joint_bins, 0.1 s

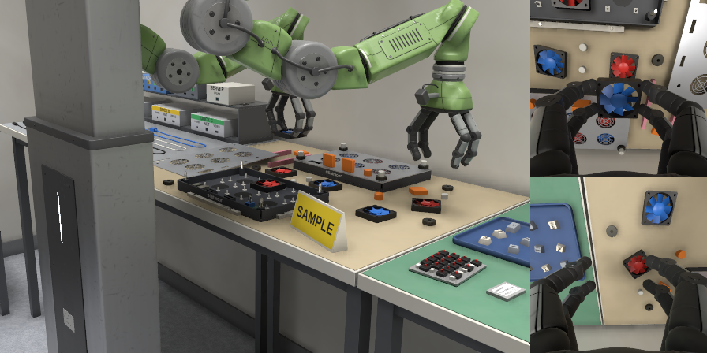R joints 23 -18 70 60 58 -145 -54, 450 -353 128, -1 0 -100, 0 100 0, 68, tips 19 -42 146, 18 42 146, -18 42 146, -18 -41 146. L joints -17 -14 56 73 116 151 45, 457 85 116, 1 1 -100, -3 100 1, 53, tips 18 35 146, 18 -34 146, -18 -34 146, -18 35 146. Torso joints 753. Base. Camera -541 -955 382, 64 72 -26, 75 -66 1

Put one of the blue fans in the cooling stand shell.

128 128 128 128 128 128 128 138 128 128 128 128 128 128 128 128 128 128 128 128 128 128 127 128 129 127 129 78 128 128 128 128 128 128 128 128 128 128 128 128 128 128 128 128
